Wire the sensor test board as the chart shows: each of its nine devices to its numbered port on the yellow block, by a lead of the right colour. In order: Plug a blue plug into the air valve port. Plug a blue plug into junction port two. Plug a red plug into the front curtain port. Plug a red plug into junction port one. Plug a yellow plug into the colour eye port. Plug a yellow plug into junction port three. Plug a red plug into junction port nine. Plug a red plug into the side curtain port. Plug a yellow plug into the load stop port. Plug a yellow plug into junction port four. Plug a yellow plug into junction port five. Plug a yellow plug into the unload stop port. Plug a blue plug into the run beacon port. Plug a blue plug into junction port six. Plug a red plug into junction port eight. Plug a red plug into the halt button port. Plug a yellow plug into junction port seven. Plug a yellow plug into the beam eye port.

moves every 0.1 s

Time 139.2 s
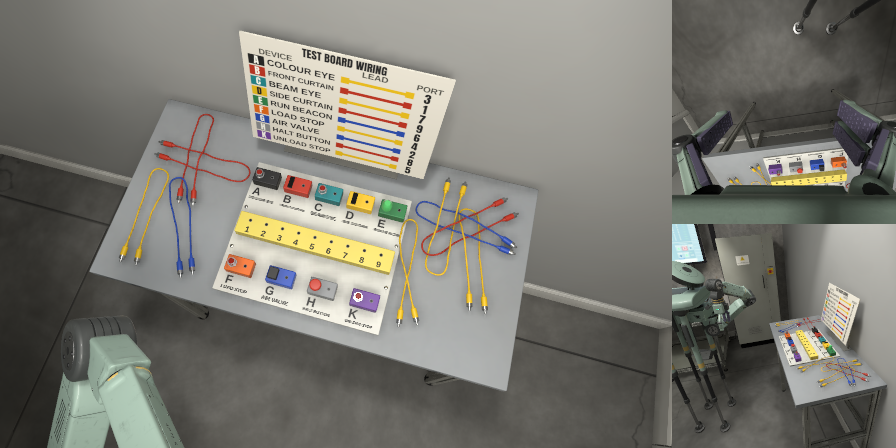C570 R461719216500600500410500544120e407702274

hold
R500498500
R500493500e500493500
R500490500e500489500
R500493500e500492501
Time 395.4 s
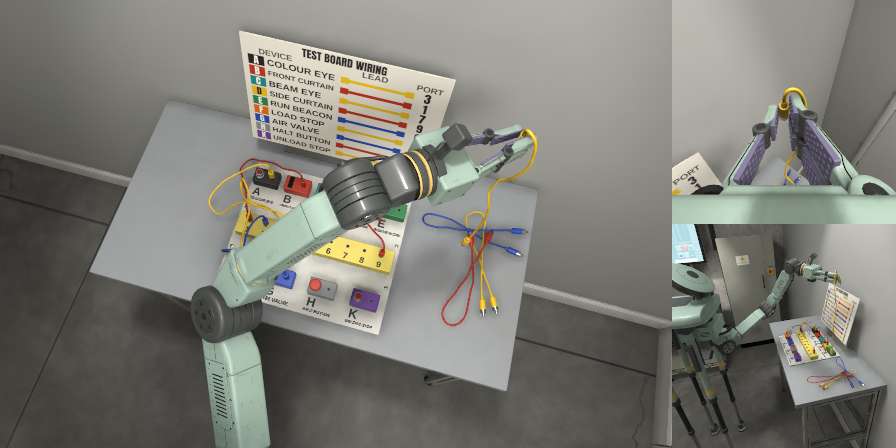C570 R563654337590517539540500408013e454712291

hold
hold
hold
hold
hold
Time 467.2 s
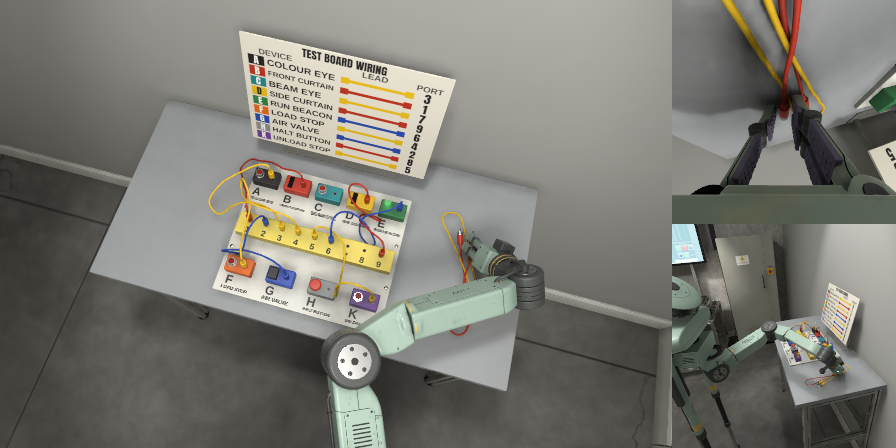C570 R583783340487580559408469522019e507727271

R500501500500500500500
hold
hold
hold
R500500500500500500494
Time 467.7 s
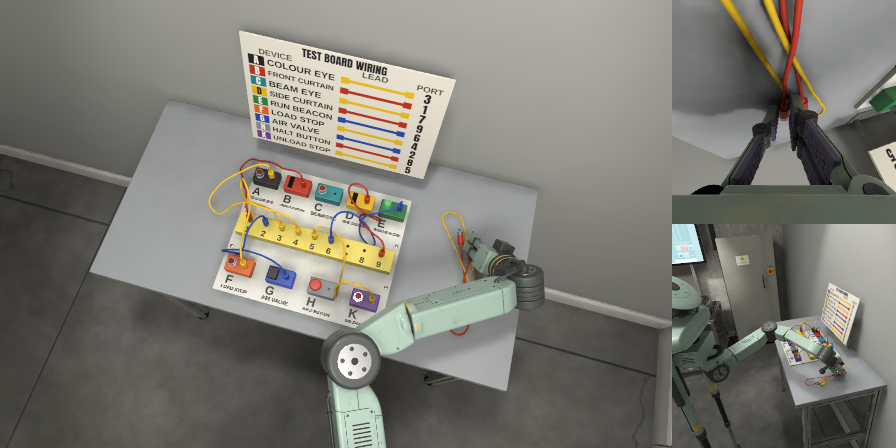C570 R583783340488580559407469522013e507727271

hold
hold
hold
hold
hold
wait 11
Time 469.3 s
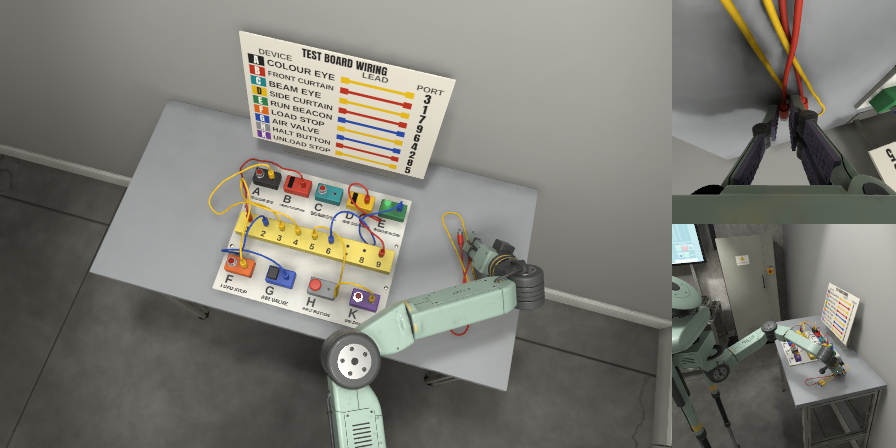C570 R583783340488580559407469522013e507727271

R503490500
R505479500500498497500
R503471498501491488500
R500469497503483479500
R499470497502478473500e481503497
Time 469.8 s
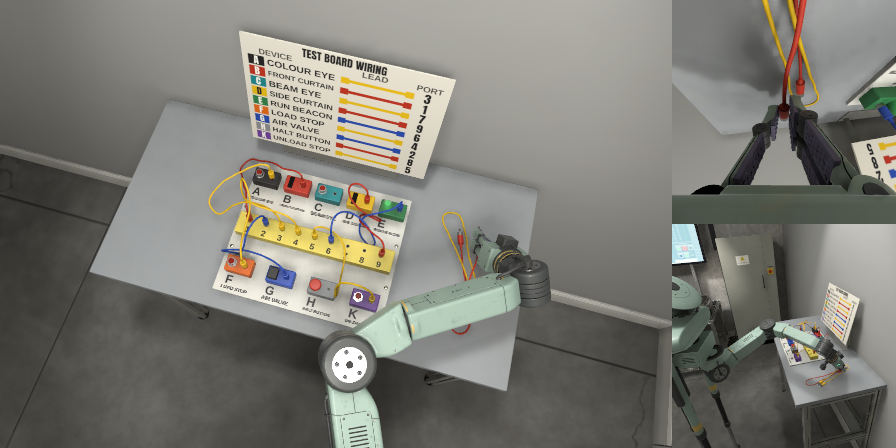C570 R584772339493580559401486508013e504724270

R498471496501476469500
R497473496500475468500
R497474496498474468500
R497477497496475468500
R497478497495475468500
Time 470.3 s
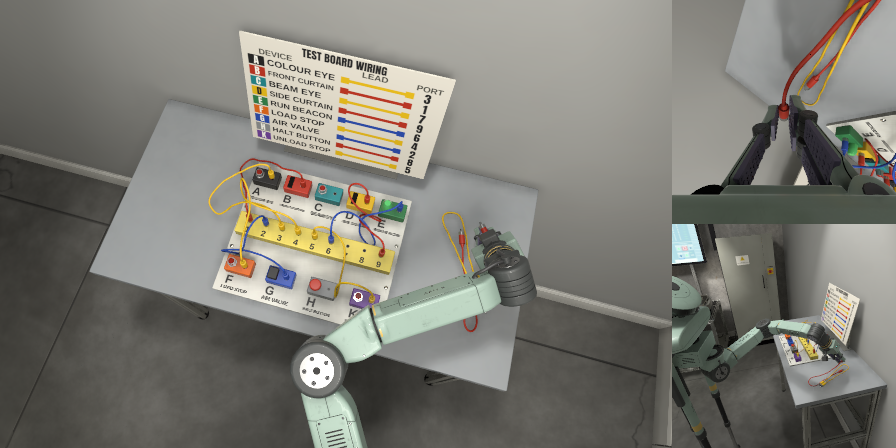C570 R583757337514580559418542462013e493728268

R497479496493475468500
R497479496491475468500
R497479496490476468500e487517498
R496479495489477470500e490519499
R495479495487476469500e490515498
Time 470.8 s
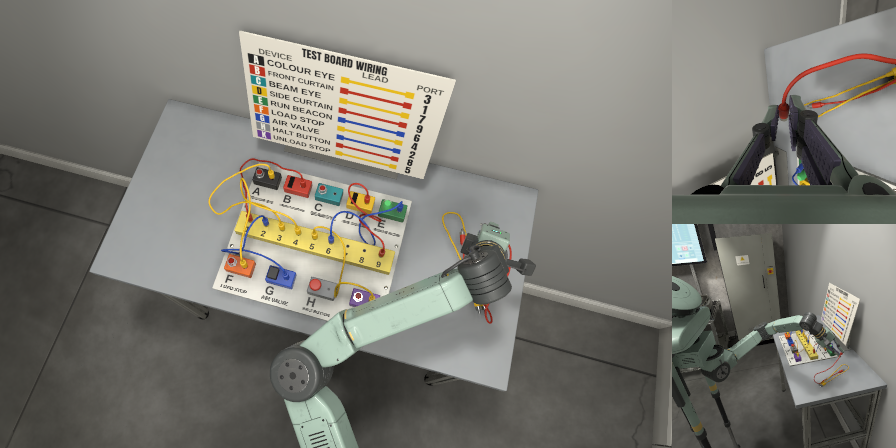C570 R581745335534576556479564426013e485736267

R495478494485476469500e491514498
R495478493484478470500e492513498
R494476493482479471500e493513498
R492473491480479471500e494511498
R490471490480480472500e493508497
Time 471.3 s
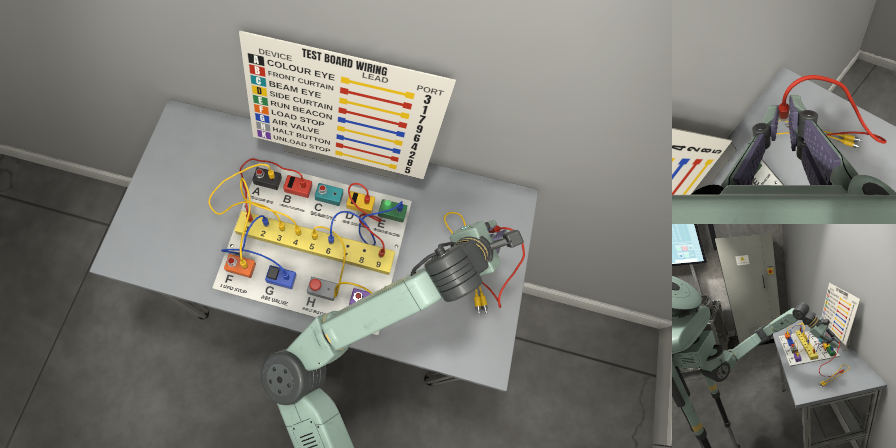C570 R577732331552569550544529415013e480743266

R487465486484484476500
R484461484490490483500
R484459483497495489500
R486461486502499494500
R489464489503500496500
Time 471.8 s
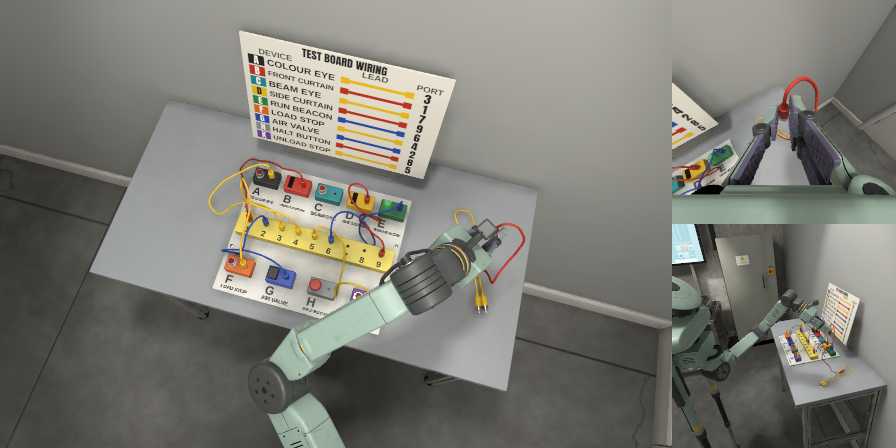C570 R569711323563559550562500422013e475740263

R492469492502500497500
R494473495502500497500
R496475496503500497500
R497476497503500498500
R498477498502500498500
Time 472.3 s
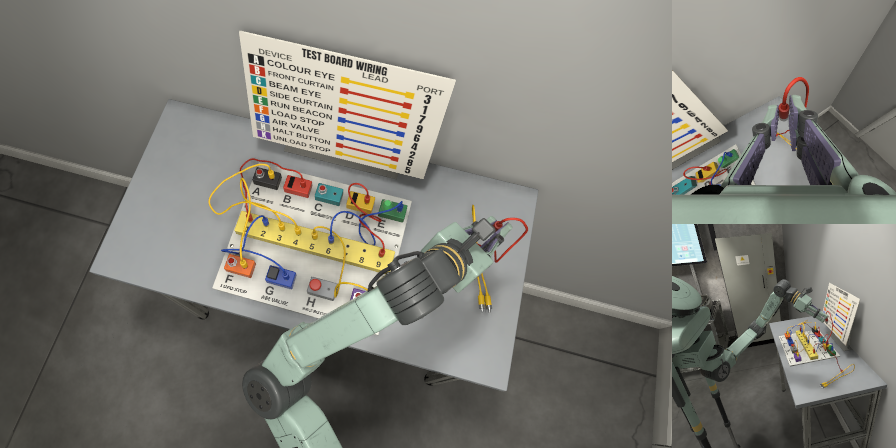C570 R566695319566553553562500422013e474733261

R500478499502500497500
R500478500502500497500
R500478500502500498500
R500478499502500498500
R500476500502500497500e507490501
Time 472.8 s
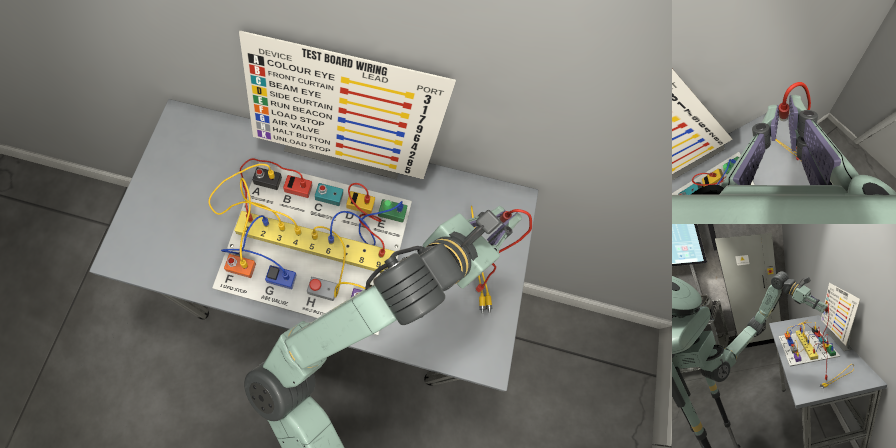C570 R566683319568549554562500422013e476726261

R500473500502500497500e509488501
R500473500503500497500
R500476500
R500485500501500498500
hold
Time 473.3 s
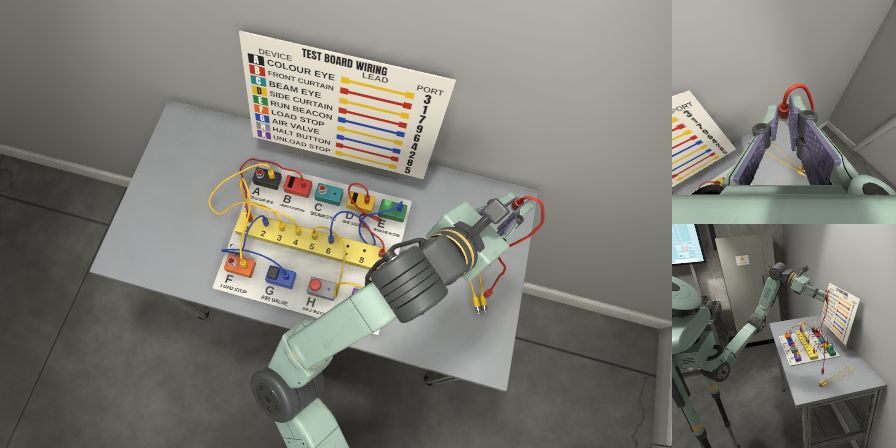C570 R566670319571544555562500421013e480719261

hold
hold
hold
hold
hold
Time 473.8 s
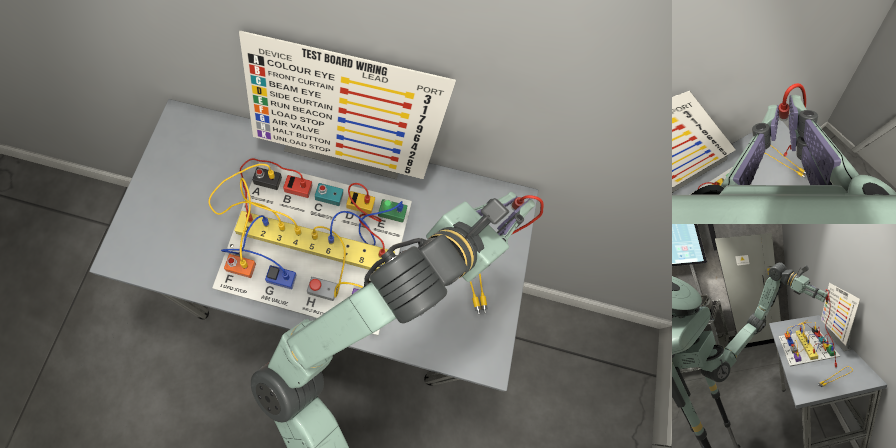C570 R566670319571544556562500421013e480720261

hold
hold
hold
hold
hold
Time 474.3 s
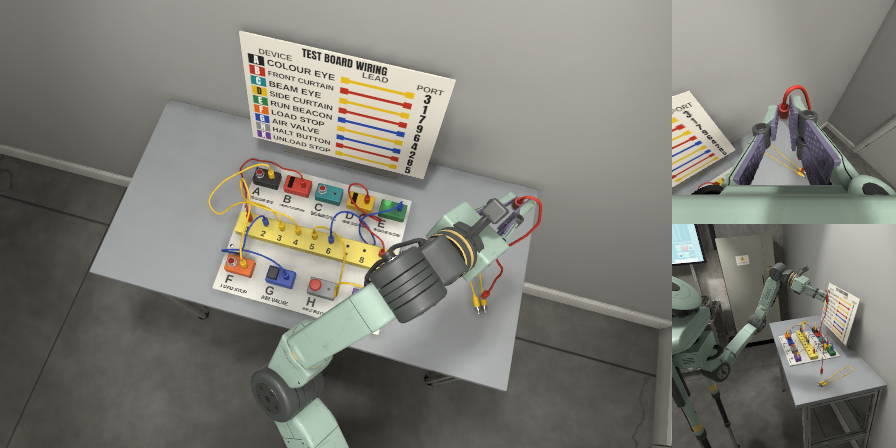C570 R566670319571544556562500421013e480720261

hold
hold
hold
hold
hold
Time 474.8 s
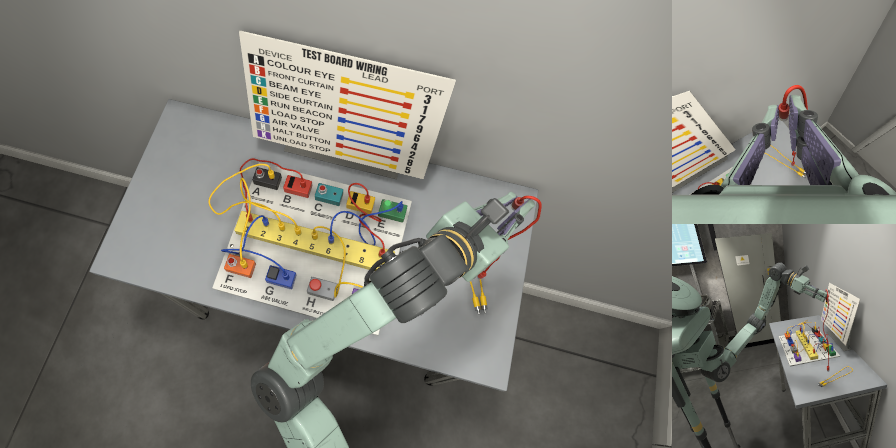C570 R566670319571544556562500421013e480720261

hold
hold
hold
hold
hold
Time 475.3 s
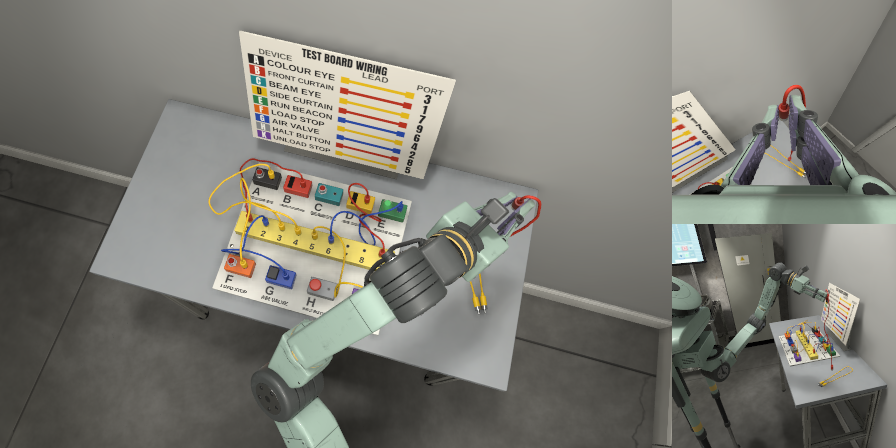C570 R566670319571544556562500421013e480720261

hold
hold
hold
hold
hold
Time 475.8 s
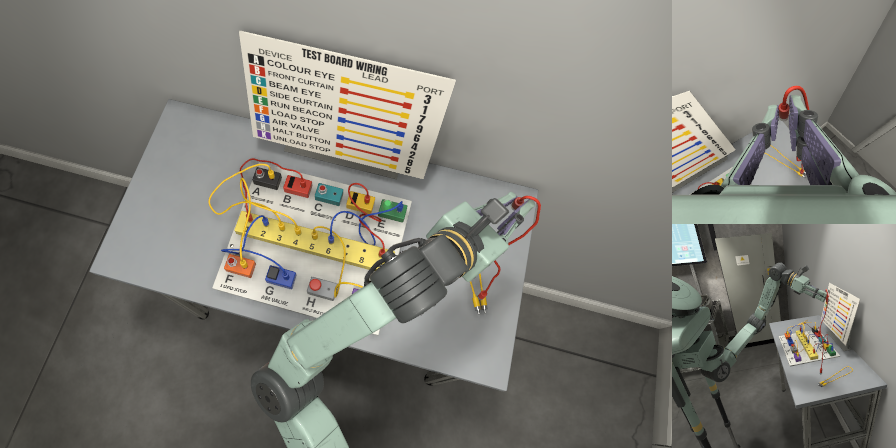C570 R566670319571544556562500421013e480720261

hold
hold
hold
hold
hold
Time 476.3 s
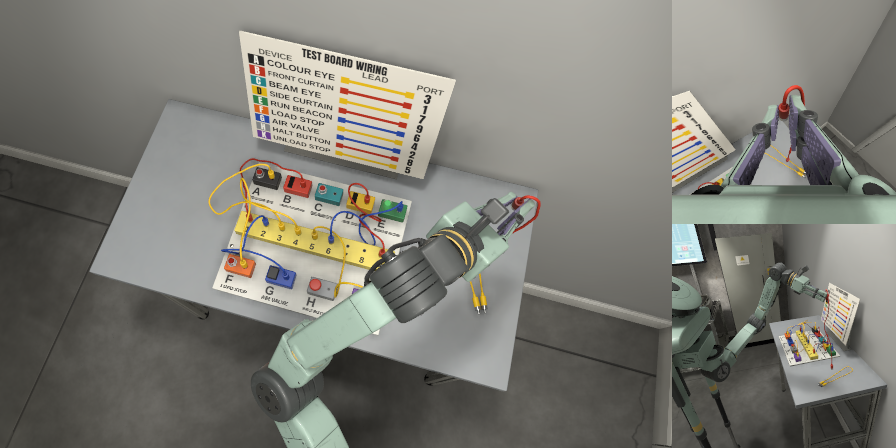C570 R566670319571544556562500421013e480720261

hold
hold
hold
hold
hold
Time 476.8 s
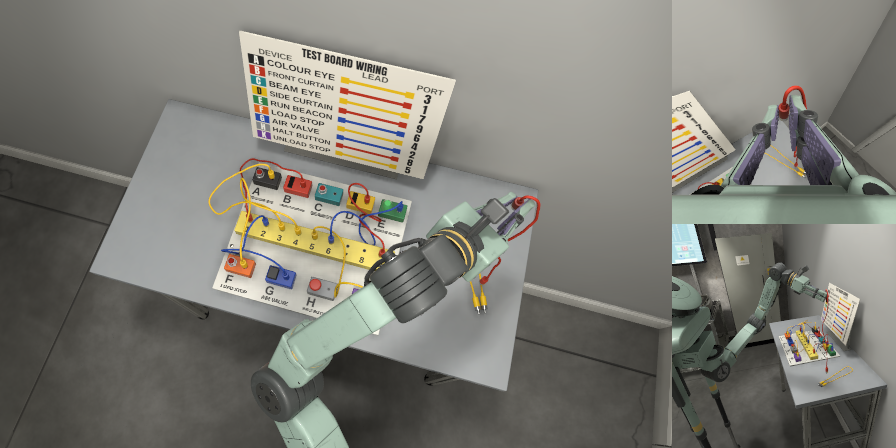C570 R566670319571544556562500421013e480720261

hold
hold
hold
hold
hold
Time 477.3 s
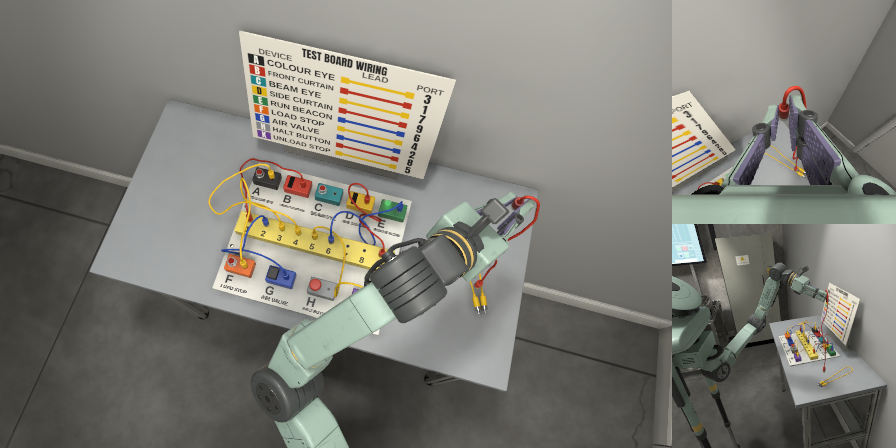C570 R566670319571544556562500421013e480720261

hold
hold
hold
hold
hold
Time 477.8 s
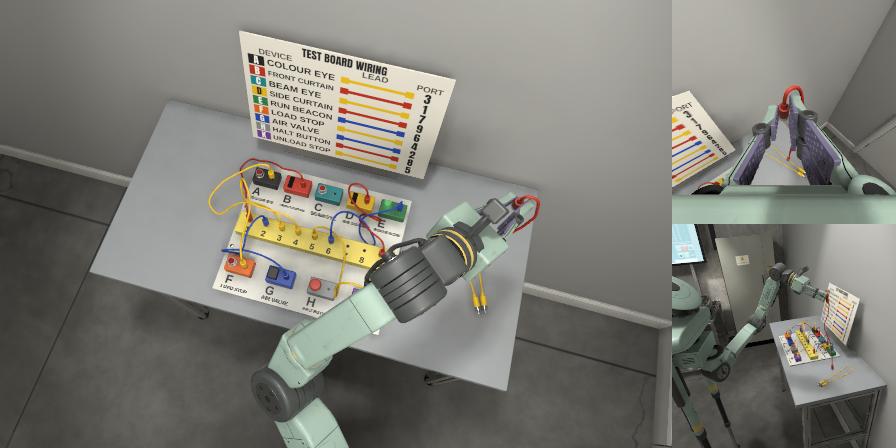C570 R566670319571544556562500421013e480720261

hold
R498505489
R495509478
R494511474
R495511473
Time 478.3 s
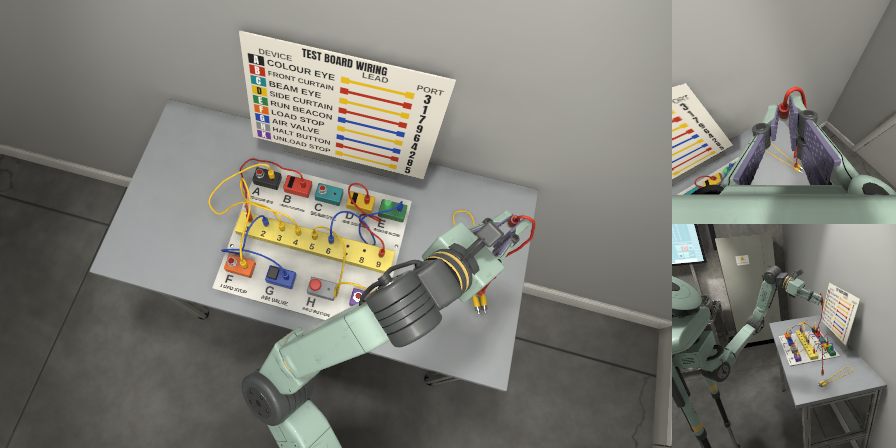C570 R564674311571543556562500422013e475723259

R495511474
R495511475
R494512475
R495512474e490510496
R495511474e491509496
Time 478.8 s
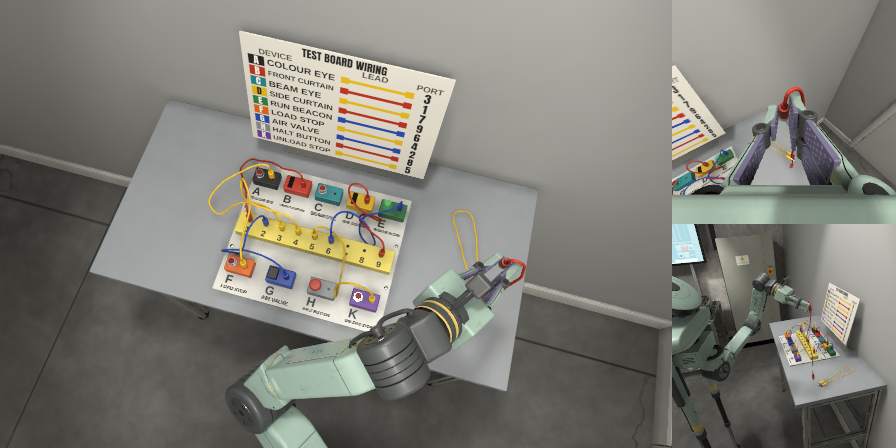C570 R561680297571543556562500422013e468729256

R495511474e491507495
R494511474
R495511476
R497511485
R499511495
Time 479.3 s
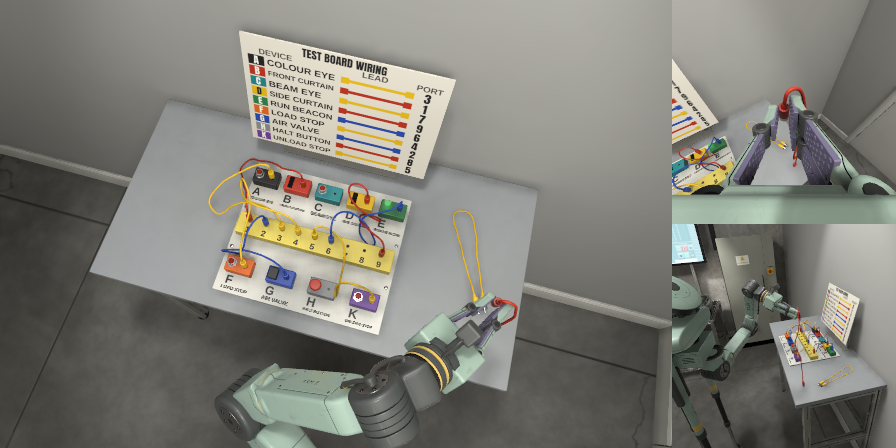C570 R558686285571543556562500422013e462733253

R499511501
R498511503
R496510504
R494511506500500501500
R487516512499498501500
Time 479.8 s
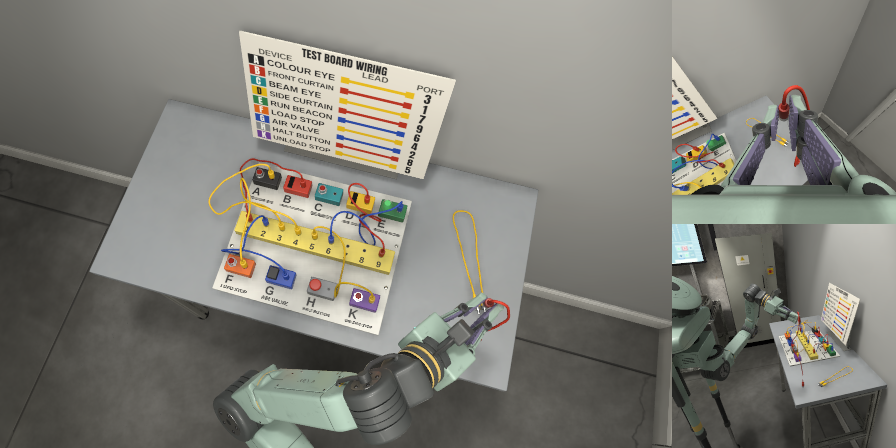C570 R556692286571544556562500421013e461739252

R479521518498496501500
R472527525497495502500
R469532529497493503500
R468538533496490504500e490526490
R470539534495488504500
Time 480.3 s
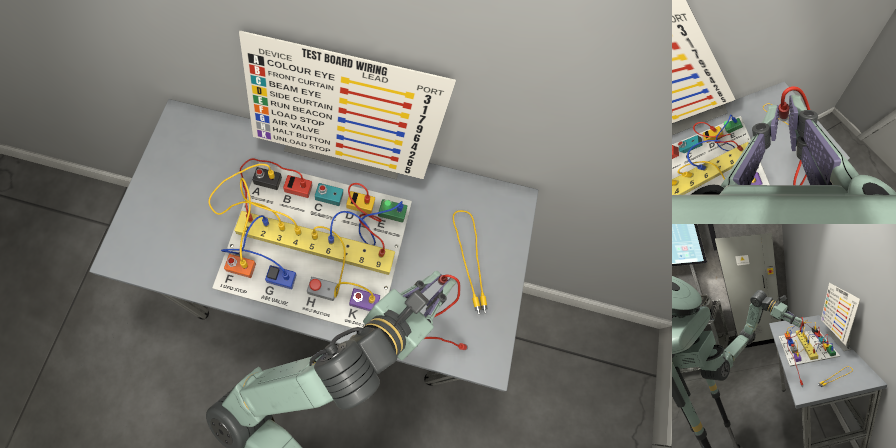C570 R542708300562550561571499429013e455752248

R471540535495487504500
R473540534495487504500
R473541534495487504500
R473541535496487504500
R473541534497488503500
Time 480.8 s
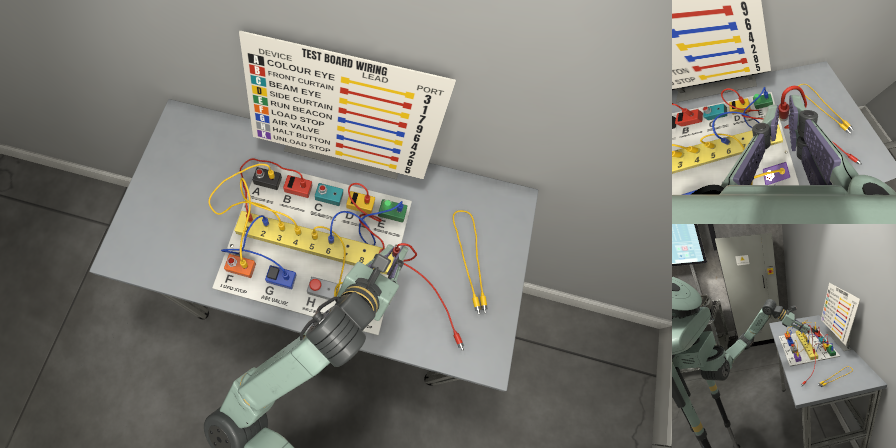C570 R526731320542560568585499448013e452762243

R475542532498490503500
R479545528498492502500
R484547522499494502500
R490543513
R495536506500499500500e504528490
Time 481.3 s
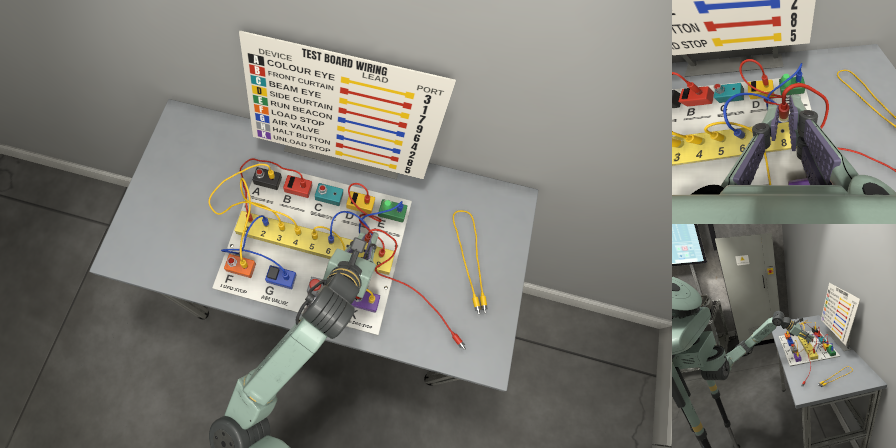C570 R516756334531563571591500459013e451775238

R499527502
R500520501
R500512500
hold
hold
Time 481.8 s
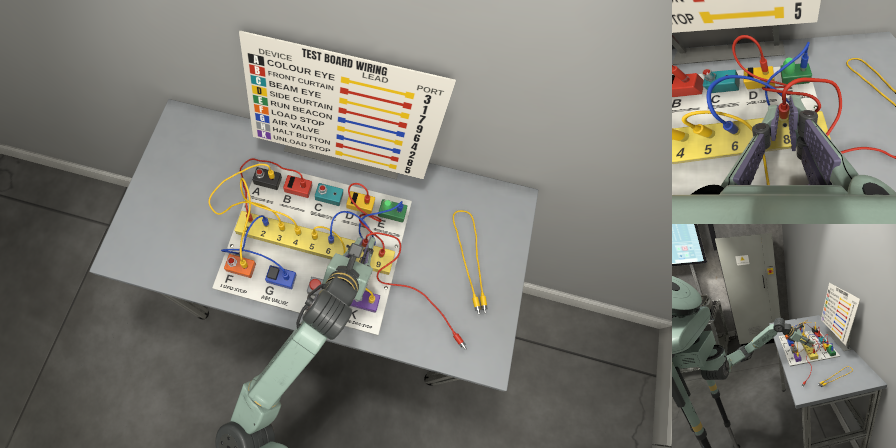C570 R516765334531563571591500460013e453783235

hold
hold
hold
hold
hold
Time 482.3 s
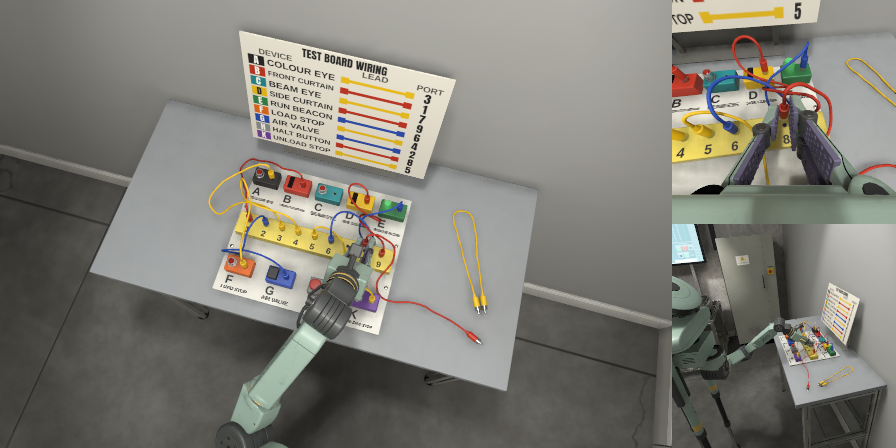C570 R516765334531563571591500460013e453783235

hold
hold
hold
hold
hold
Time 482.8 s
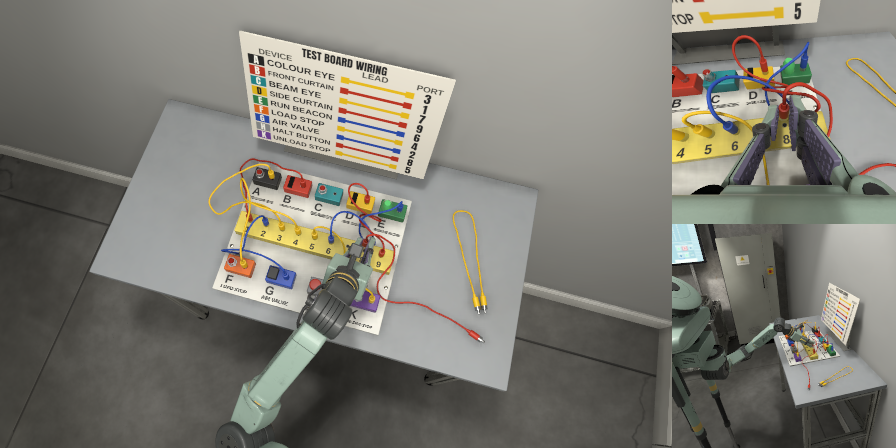C570 R516765334531563571591500460013e453783235

hold
hold
hold
R500505498501500499500
R499509496502499498500
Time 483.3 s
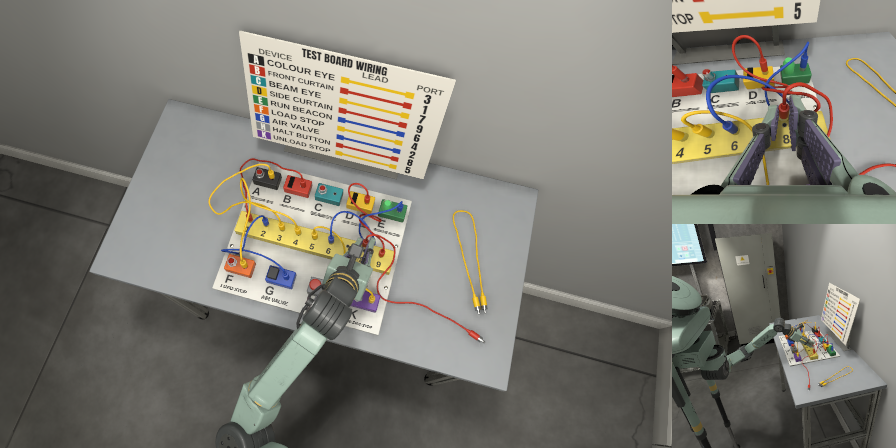C570 R516766334532562571591500460013e453784235

R499509497
R500508499501500500500
R500507500
R500507500
hold
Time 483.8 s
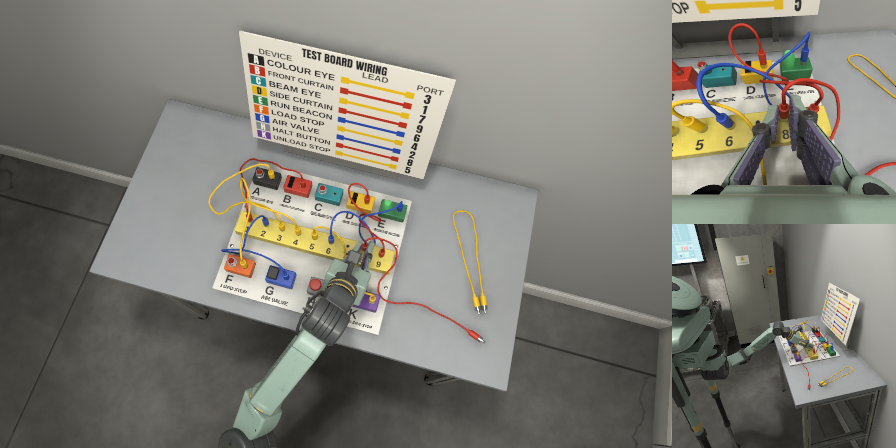C570 R516770333532560573592499460013e453788232

hold
hold
R500506500500500500500
R500509500
R500512500500499500500
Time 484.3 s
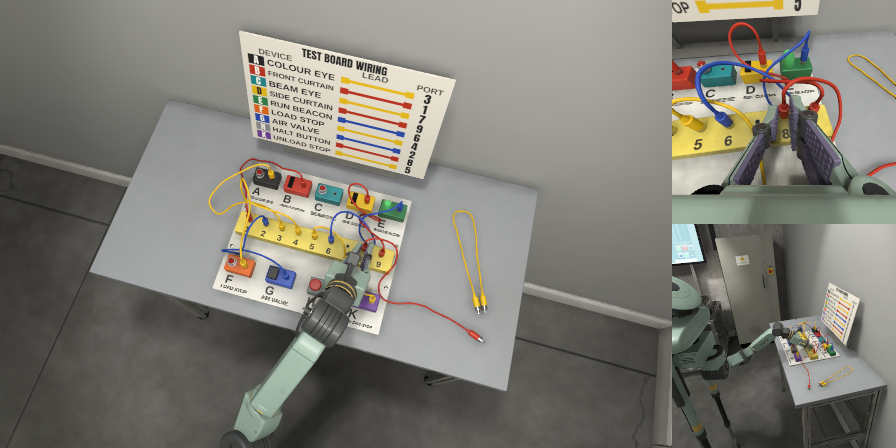C570 R516770333533559574591499460013e453790231

R501513500
R501513501
R501509501
R501505501
R501503501
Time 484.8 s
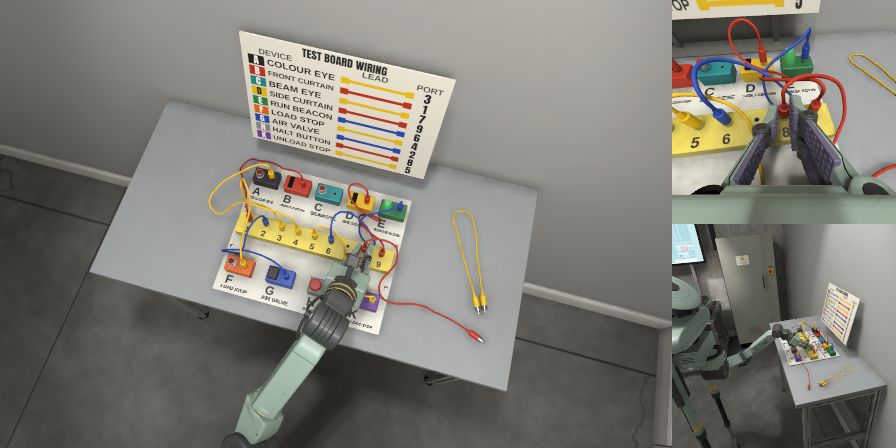C570 R516772333532559574592500460013e454791230

R501500501
R501499500
R501498500
hold
hold
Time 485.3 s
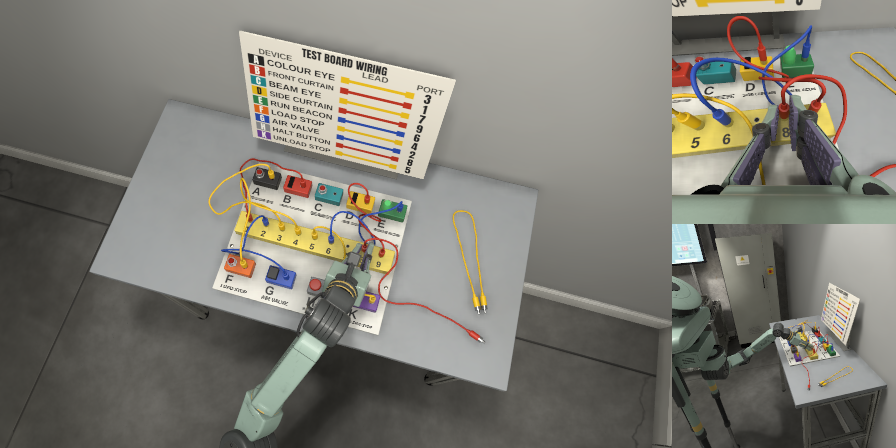C570 R516772333532561573592499461013e453790231

R500498500501500500510
R500498500501501500506
hold
R500501500
R498498496
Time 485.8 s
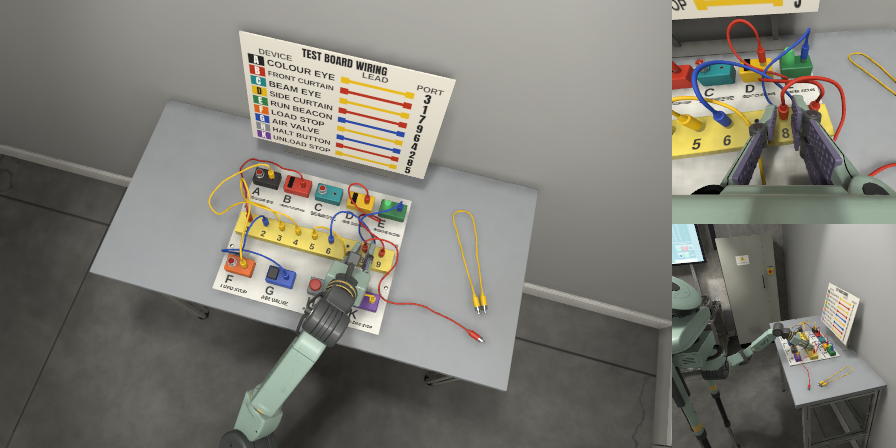C570 R516771333532560573591500460019e453790231

R495492489
R493482483
R491472479
R491466481
R494464487
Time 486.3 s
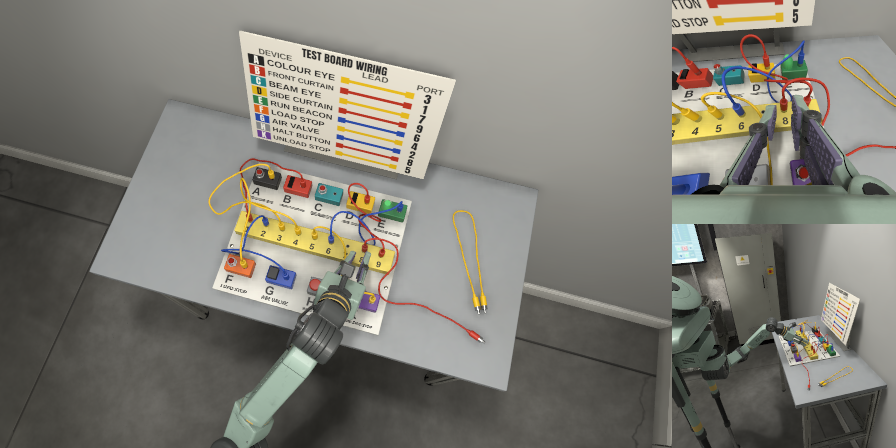C570 R512759324532560573592500460019e449784229

R497469492
R498476495
R499486498
R500494500
hold
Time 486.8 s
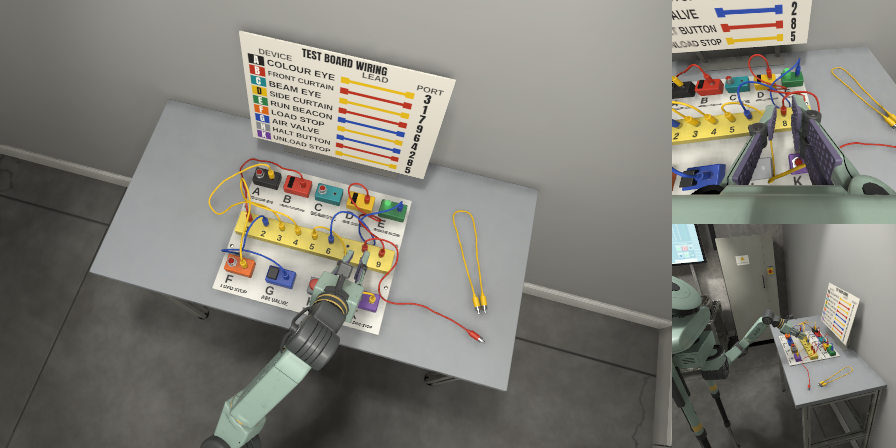C570 R511748321532560573592500460019e447776231

R500500500
hold
Re495494495
Re486481487
Re480470480
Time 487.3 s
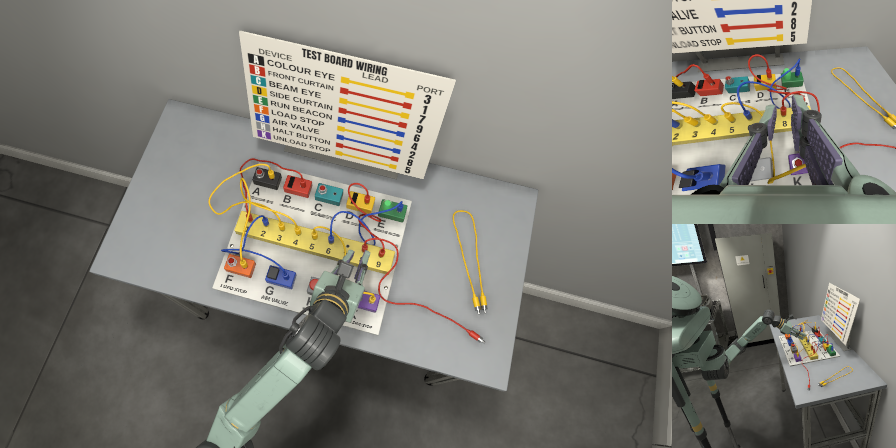C570 R511748322532560573592500460019e444772229

Re481466479
Re483464479
Re485462478
hold
hold
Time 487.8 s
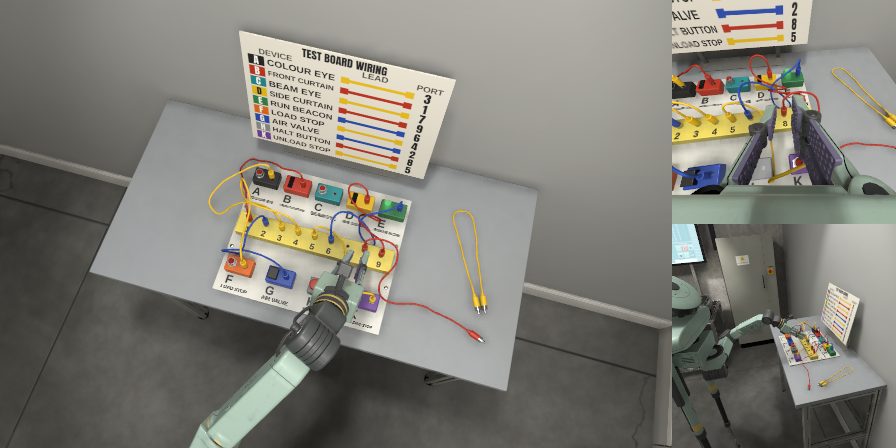C570 R511748321532560573592500460019e436754219

Re492449476
Re492425467
Re500443476
R500500500500500499500e504456482
R499501500e505468487
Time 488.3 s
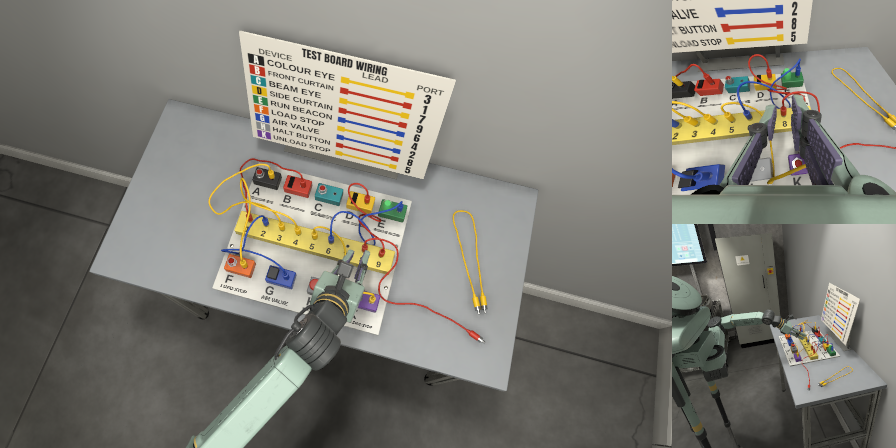C570 R511748322532560573592499460019e435727208

hold
hold
hold
R509501495497499497505
R519501489494498494500
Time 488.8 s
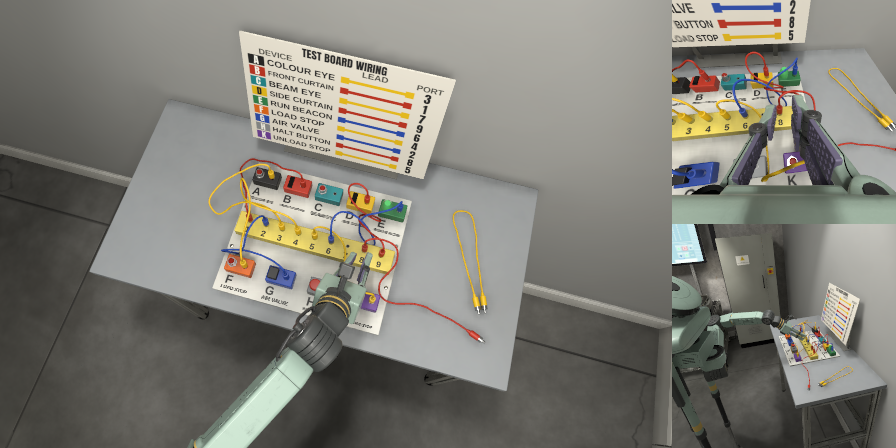C570 R513748320534561572592495461021e436724206

R529501482488497490500
R536502477482495485500
R540503474477493481500
R542504474472491479500
R540505475469489480500
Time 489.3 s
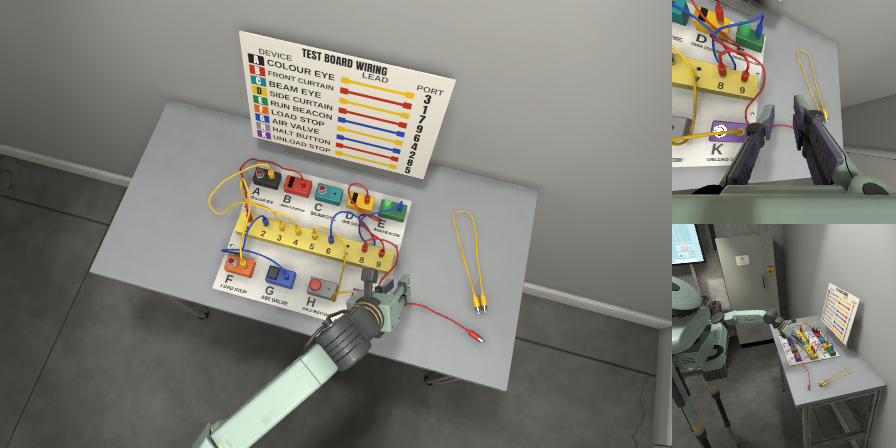C570 R534750307547573549587454485024e439720214

R540506475467488482500
R537508476467488485500
R536511477467488487500
R536514477466487489500
R537518477465487491500
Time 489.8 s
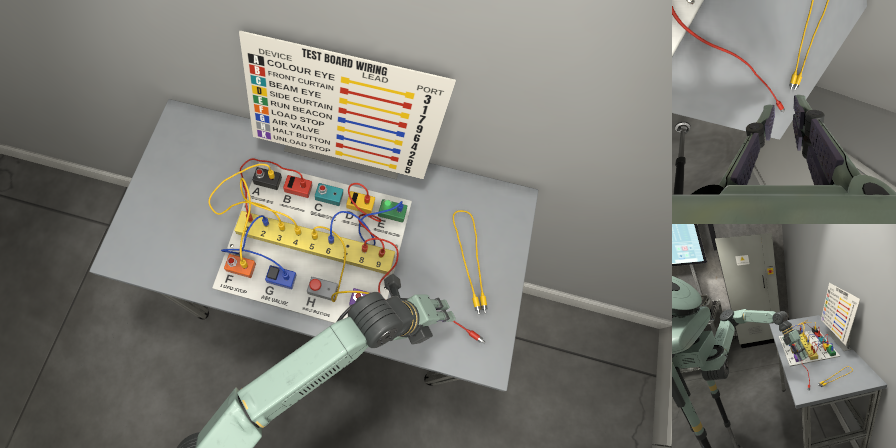C570 R554756293559580512570442541024e447716228

R537524479465488494500
R536529484468489496500
R531530490475491498500
R524529495482494500500
R517523498490497500500
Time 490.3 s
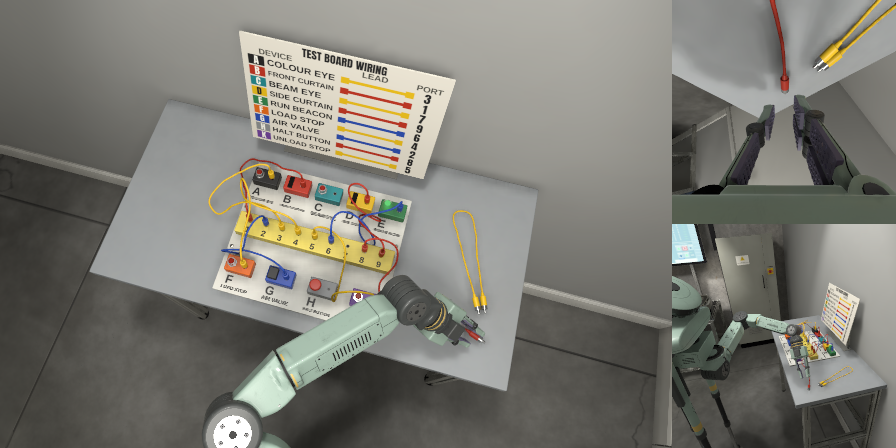C570 R571771287563576483559468575024e458720244

R511516500496498500500
R505509500
hold
hold
hold
hold
